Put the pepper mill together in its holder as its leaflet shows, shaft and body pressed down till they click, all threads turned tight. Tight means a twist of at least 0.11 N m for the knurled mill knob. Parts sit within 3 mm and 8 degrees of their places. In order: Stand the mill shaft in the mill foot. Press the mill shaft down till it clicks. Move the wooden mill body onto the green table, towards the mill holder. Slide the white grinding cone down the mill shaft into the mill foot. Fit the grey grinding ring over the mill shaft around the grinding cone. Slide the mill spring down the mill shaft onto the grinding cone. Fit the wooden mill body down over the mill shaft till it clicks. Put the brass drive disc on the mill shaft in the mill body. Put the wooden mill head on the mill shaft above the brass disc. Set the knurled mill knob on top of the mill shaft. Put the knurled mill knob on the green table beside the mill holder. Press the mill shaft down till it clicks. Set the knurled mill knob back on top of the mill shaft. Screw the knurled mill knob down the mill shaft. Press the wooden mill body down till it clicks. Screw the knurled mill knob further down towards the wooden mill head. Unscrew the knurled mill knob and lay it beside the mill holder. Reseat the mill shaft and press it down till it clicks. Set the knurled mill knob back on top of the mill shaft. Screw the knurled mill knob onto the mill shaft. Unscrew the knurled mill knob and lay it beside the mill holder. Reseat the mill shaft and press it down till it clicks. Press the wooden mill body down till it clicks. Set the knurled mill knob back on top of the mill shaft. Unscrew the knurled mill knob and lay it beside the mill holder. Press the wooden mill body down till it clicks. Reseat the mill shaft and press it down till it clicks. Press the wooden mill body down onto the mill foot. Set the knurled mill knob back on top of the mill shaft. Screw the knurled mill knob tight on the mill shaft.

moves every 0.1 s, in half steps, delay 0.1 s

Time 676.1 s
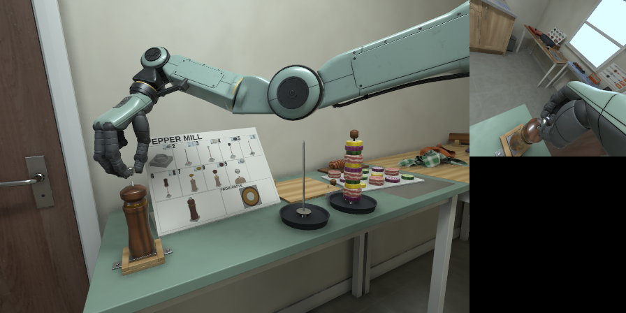C511 R440527372500600500440500420016t519538649i530572650m508573650r487551567e531494367

R500510500
R500506500m500495498
Rt501511497
hold
hold
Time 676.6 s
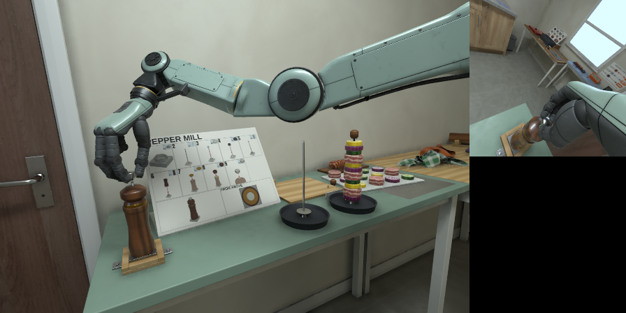C511 R440529372500600500439500420016t519538649i531572650m508573650r487551567e531494367

hold
Rt501510497i499494498
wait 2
R503502500
R504504499
hold
R500502500
R500502500
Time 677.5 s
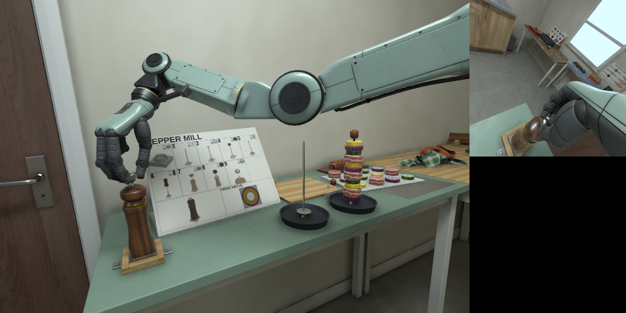C511 R441530372500600500439500420016t519538648i531572650m508573650r487551567e531496367

R500502500
R500504500
hold
hold
hold
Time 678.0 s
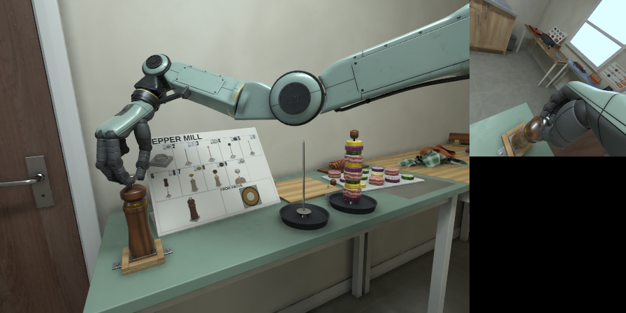C511 R441531372500600500439500420016t519538648i531572650m508573650r487551567e531496367

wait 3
Rt501505499i499497499m500497499
Rt501500500i500499500m500499500
Rt500499500i500501500m500501500
hold
Rt499500500i500501500m500502500
Rt500499500i500501500
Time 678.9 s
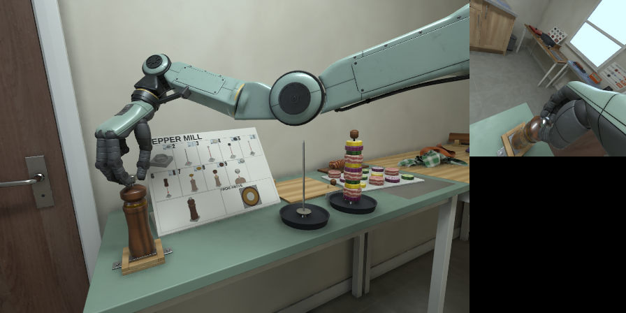C511 R441531372500600500439500420019t519536649i531574650m508575650r487551567e531496367

Rt500495500i500506500m500506500r500500501
Rt500492500i500509500m500508500r500498506
Rt500494500
Rt500498500r500499506
Ri499501500r500499506
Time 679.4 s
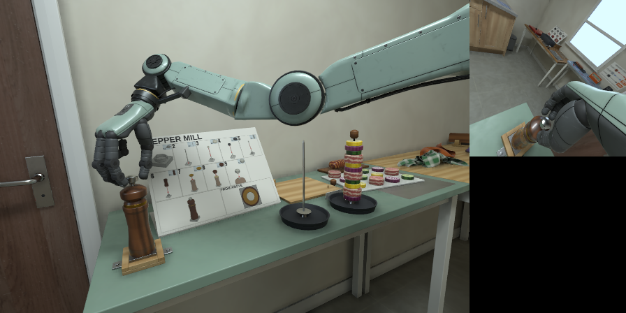C511 R441531372500600500439500420035t519529649i531583650m508583650r487549573e531496367

Rr500499506
hold
hold
R500488500t500497500i500502500m500502500r500500501
R500476500t500494500i500506500m500506500
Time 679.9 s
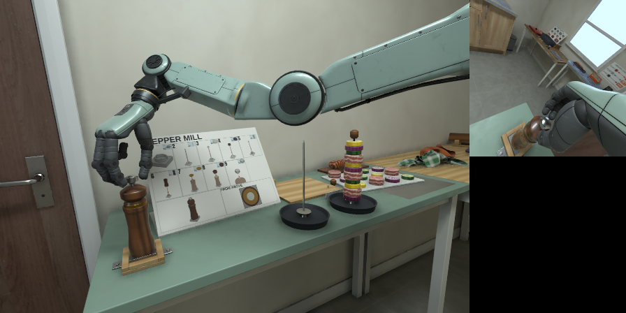C511 R441530372500600500439500420035t519529649i530583650m508584650r487548579e531495367

R503470503t500491500i500509500m500509500
R505474509t500489500i500511500m500511500
R507482520t500489500i500510500m500510500
R512490529m500507499
R514498535
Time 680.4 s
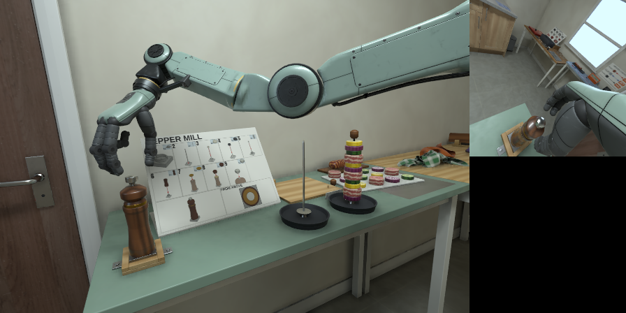C511 R442524375500600500439500420062t519516649i530597650m508597651r487548580e531493369

R513504534
R510506523
R506506510
R503506503
hold
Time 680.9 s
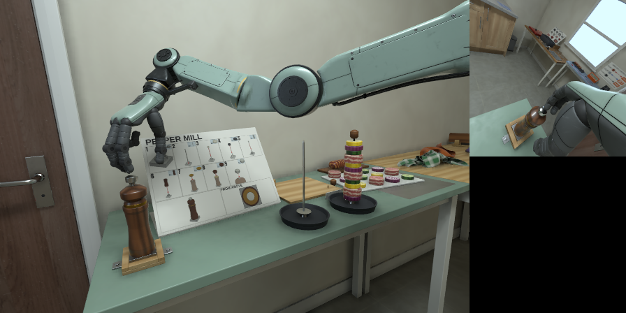C511 R444525381500600499439500420066t519514649i530598650m508599650r487548580e533492372

R500502500
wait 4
R500502500
hold
R500504500
R500504500
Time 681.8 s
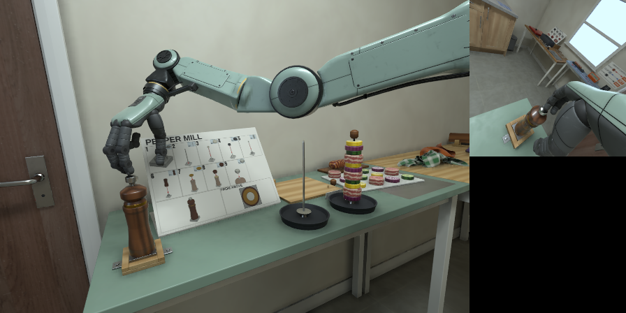C511 R444526381500600499439500420066t519514649i530598650m508599650r487548580e533493372

R500506500
hold
R500506500
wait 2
Ri501501500
R500504500
R500500500
R500496500
R500492500
hold
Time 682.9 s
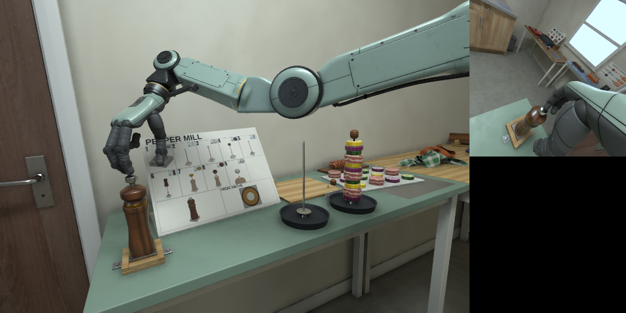C511 R444526381500600499439499420067t519513649i531599650m508599650r487548580e533492373

Ri499500500
hold
hold
R498496494t500504500i500496500m500497500
R495494485t500507500i500493500m500493500
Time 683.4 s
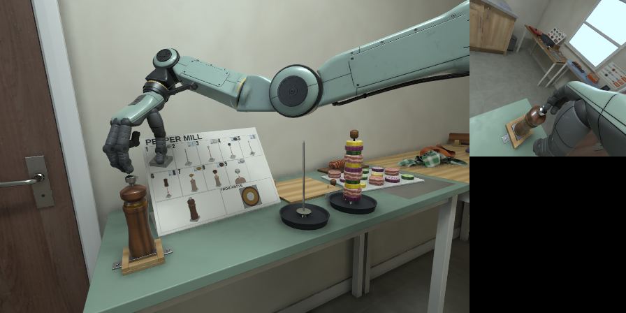C511 R444525381500600500439500420067t519513649i530599650m508599650r487548580e533492373

R492494478t500510500i500490500m500490500
R489498472t500511500i500489500m500489500
R487500469t501500500i500499500m501500500
R488502471t501504499i500498499m500498499r500500499
R492504478t500500499i500497500m500498500r500500501
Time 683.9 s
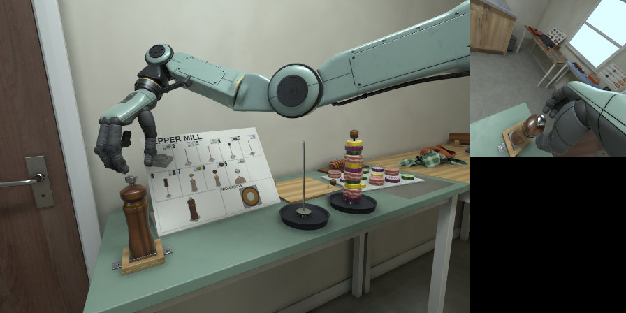C511 R442524374500600500439500420047t519523649i530588650m508589650r487548580e531492369

R493504485t500504500r500500501
Rt500503500m500496500r500500501
R499500498m500497500
Ri500498500m500499500r500500499
Rt500500501i500499500
Rt499500500
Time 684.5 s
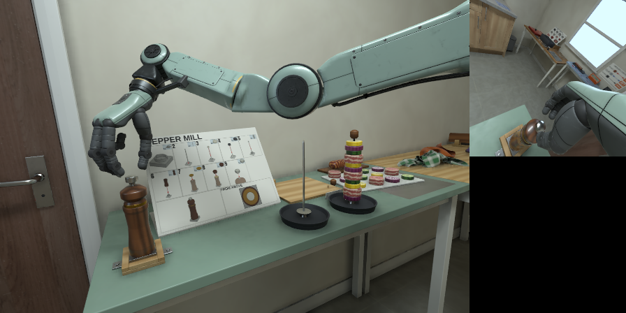C511 R440525372500600500439500420037t520528648i530583650m508584649r487548580e530493367

Rt500504499i500498499m500497499r500500499
Rt500501500i500501500m500499500r500500501
Ri500501500
Rm500501501r500500501
hold
R500502500
R500510500
R500518500
R500522500
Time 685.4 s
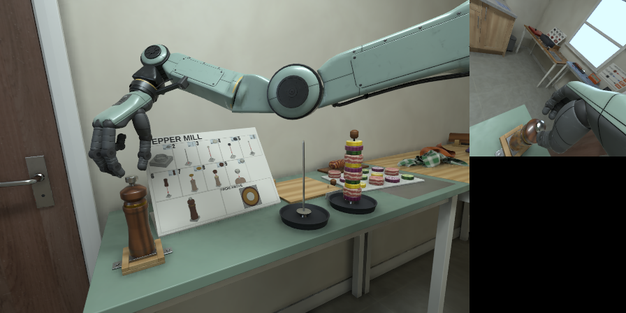C511 R440526372500600500439500420037t520528649i530584650m508584650r487548580e530493367

R500520500
R500516500
R500510500
R500506500
hold
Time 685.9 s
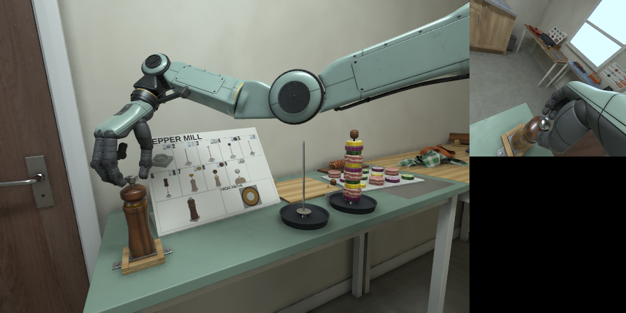C511 R440531372500600499439500420037t520528649i530584650m508584650r487548580e531495367

hold
hold
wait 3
R503502500
hold
hold
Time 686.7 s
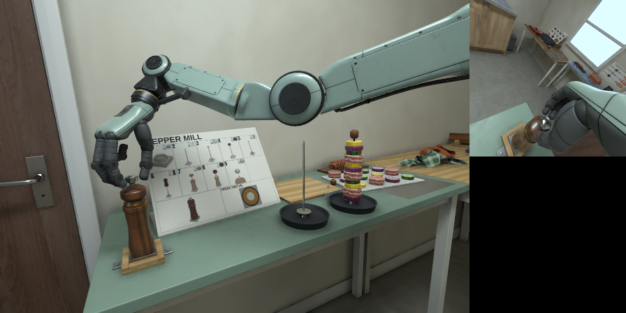C511 R441531372500600500439500420037t520528649i530584650m508584650r487548580e531496367

R500498500
hold
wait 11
R498500501
R497500500
hold
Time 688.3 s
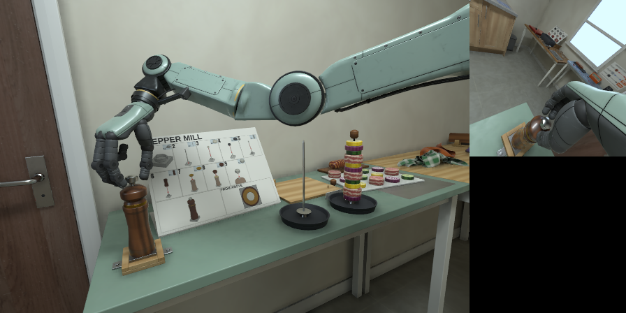C511 R440531372500600500439500420037t520528649i530584650m508584650r487548580e531496367

hold
hold
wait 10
R503500500
hold
hold
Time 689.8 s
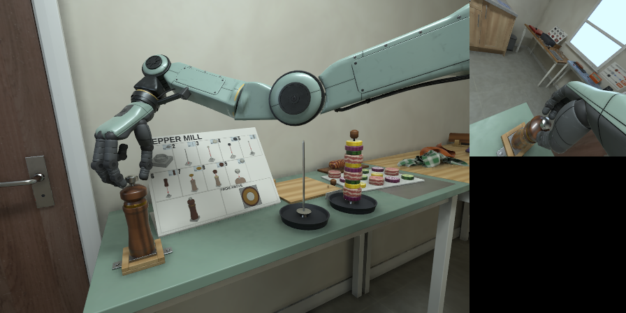C511 R441531372500600500439500420037t520528649i530584650m508584650r487548580e531496367

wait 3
Rt500504500i500497500m500496500
Rt500506500i500495500m500495500
Rm500495500
Rt500505500i500495500m500495500
Rt500504500i500495500m500495500
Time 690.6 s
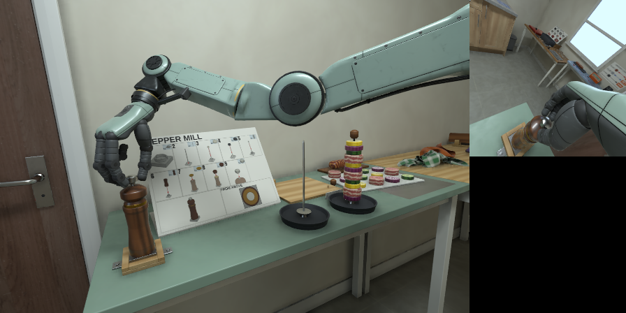C511 R441531372500600500439500420026t520534649i530579650m508579650r487548580e531496367

Rt500504500i500495500m500495500
Rt500505500i500495500m500495500
Rt499500500i500495500m500498500
Rt500502499i500500499r500500499
R500500500i500501499r500500498
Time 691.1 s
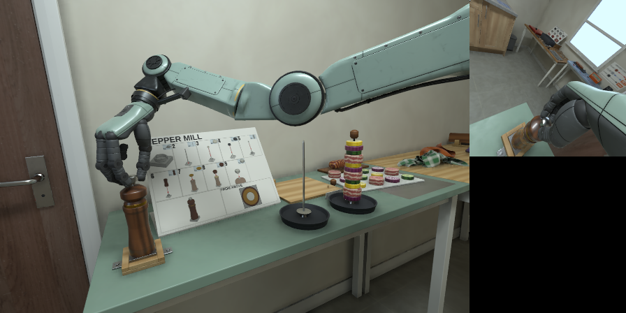C511 R441531372500600500439500420019t520536649i531573650m508574650r487548580e531496367

hold
Rm500500499
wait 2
R500498500t500504499i500498500m500498499r500500498
Rr500500497
R500496500r500500497
Rr500501497
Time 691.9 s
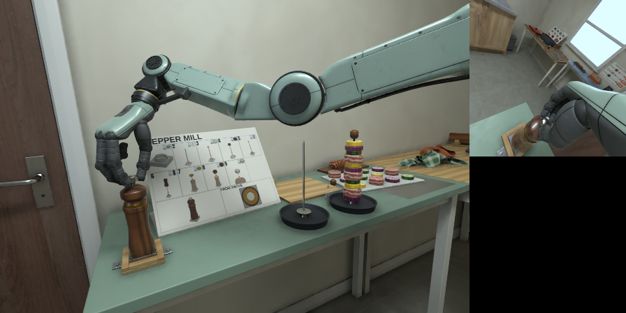C511 R441531372500600500439500420018t520537649i531574650m508574650r487548576e531496367

R500496500
hold
Rr500500499
Rt500505499i499498499m500497499
Rr500500499
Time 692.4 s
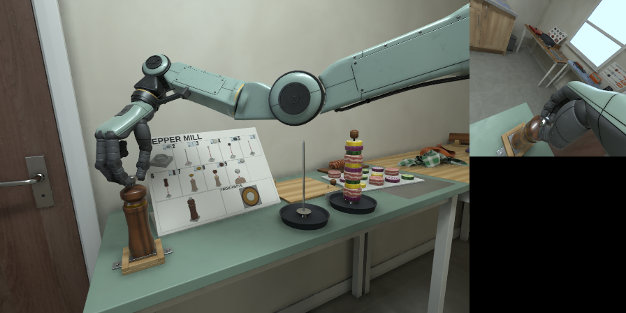C511 R440531372500600499439500420018t520537648i531574650m508574650r487549573e531496367

R502498499r500501498
hold
hold
hold
R500496500
R500494500
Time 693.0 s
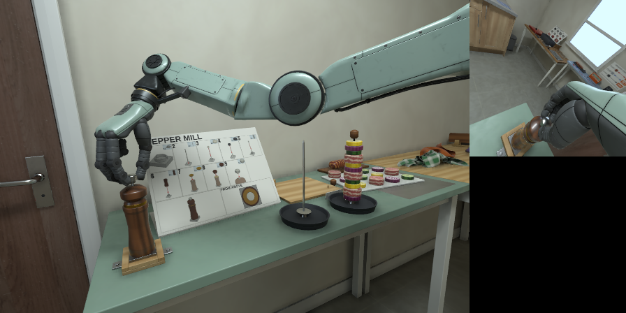C511 R441530372500600500439500420018t520537649i530574649m508574650r487550571e531496367

R500492500
R500494500
hold
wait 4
R502498499
R503498497
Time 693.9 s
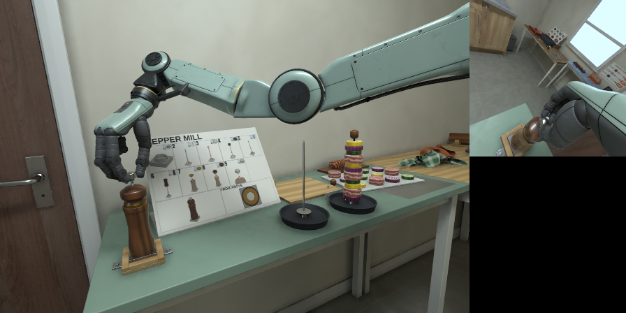C511 R440529372500600500439500420018t520537649i530574649m508574650r487550571e531495367

R503500497
R502500496
hold
hold
hold
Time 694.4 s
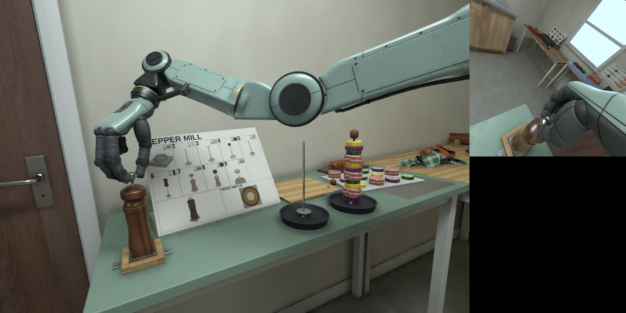C511 R441529371500600500439500420018t520537649i530574649m508574650r487550571e531496367

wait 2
R500494500
R501488502
R500484503
R498486504
hold
R498500501
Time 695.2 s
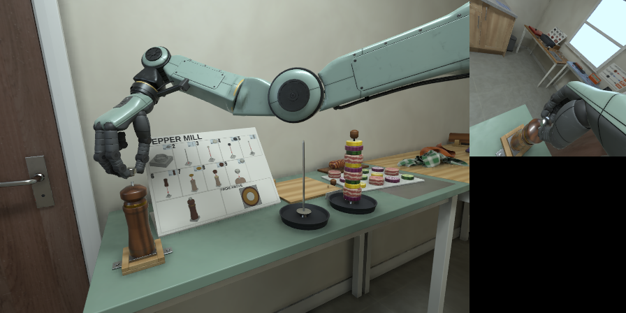C511 R441526371500600500439500420018t520537649i530574649m508574650r487550571e531494367

R498506501
R498512501
R500514500
R500510500
R500506500
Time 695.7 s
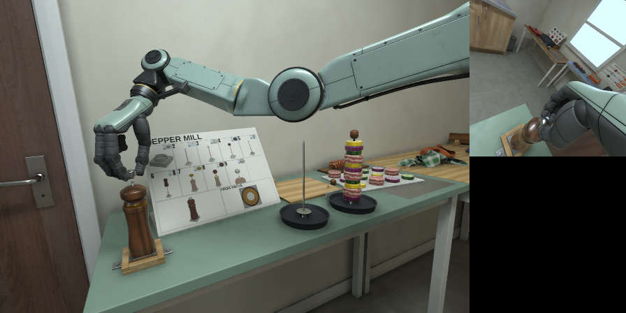C511 R440529372500600500440500420018t520537649i530574649m508574650r487550571e531495367

hold
hold
hold
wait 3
R502502499
R502504499
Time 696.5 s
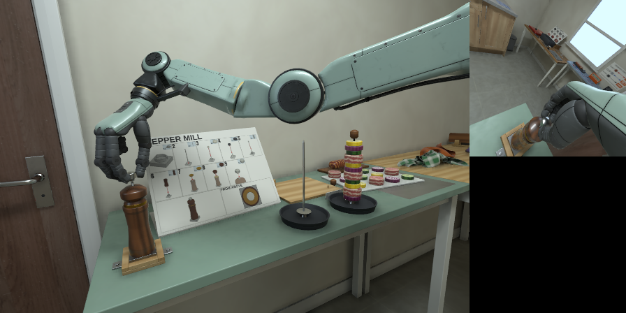C511 R440529372500600500439500420018t520537649i530574649m508574650r487550571e531495367

R500504500
R500502500
R500502500
R500504500
hold
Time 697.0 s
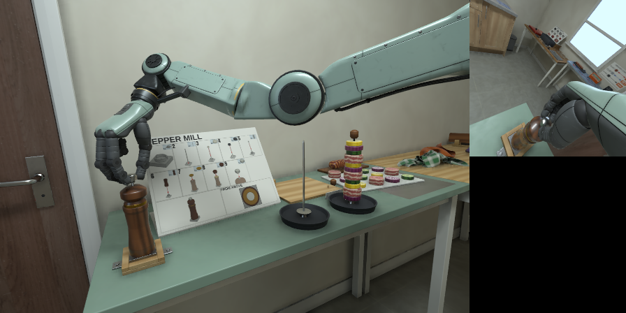C511 R440530372500600500439500420018t520537649i530574649m508574650r487550571e531496367

hold
hold
Rt500502500i500499500m500499500
Rt500499500i500499500m500499500
Ri500501500m500501500
hold
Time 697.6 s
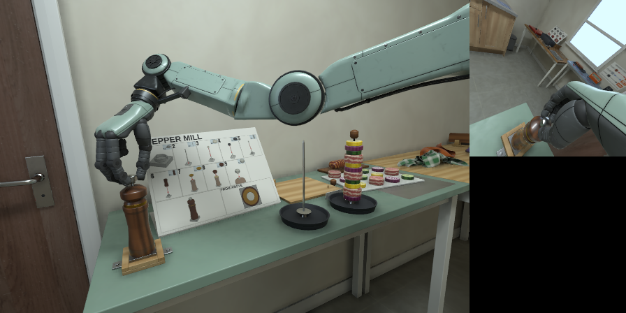C511 R440531372500600500439500420019t520536649i531574650m508574650r487550571e531496367

Rt500499500i500502500m500502500
Ri500502500m500502500
Rt500495500i500505500m500505500
Rt500492500i500509500m500509500r500499504
Rt500490500i500511500m500511500r500499506
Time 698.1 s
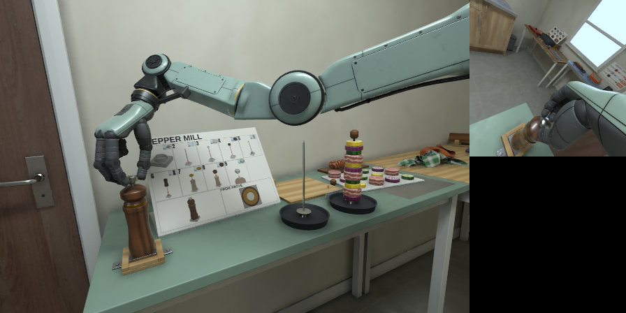C511 R440531372500600500439500420030t520531649i530580650m508580650r487550572e531496367

Rt500489500i500512500m500512500r500499506
Rt500489500i500512500m500512500r500499504
Rt500489500i500511500m500511500
Rr500500502
Rr500500501
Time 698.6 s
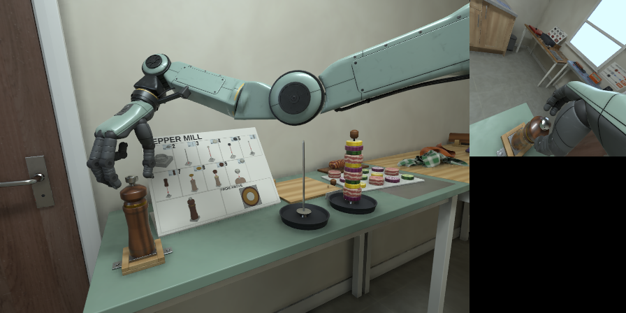C511 R440531372500600500439500420061t519516649i531597650m509596650r487548579e531496367

hold
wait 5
R500494500
R500482500
R501472502
R504472505
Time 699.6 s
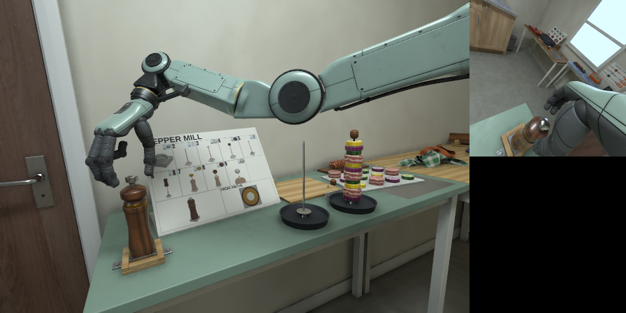C511 R440529372500600500439500420065t519514649i531598650m509598650r487549580e531495367

R507478515
R511486528
R513494534
R514502535
R512504529
